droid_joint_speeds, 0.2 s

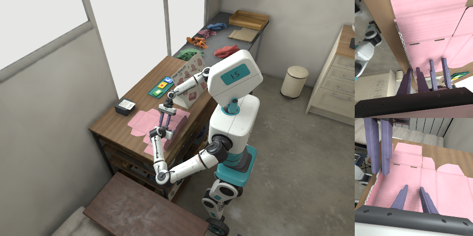R joints 90 26 -113 73 -50 45 -61, 548 -26 879, 2 58 -81, 100 -3 0, 40. L joints 56 40 -64 101 95 -61 135, 449 13 922, -1 -72 -70, 100 -4 2, 17. Torso joints 385. Base. Camera -132 949 2232, 34 -60 -73, -89 -45 -4

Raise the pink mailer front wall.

[0.01, 0.00, 0.00, 0.01, 0.00, 0.00, 0.00, 0.69, -0.06, 0.22, -0.16, 0.45, -0.22, 0.26, 0.26, 0.87, -0.002, 0.000, 0.000, 0.00]
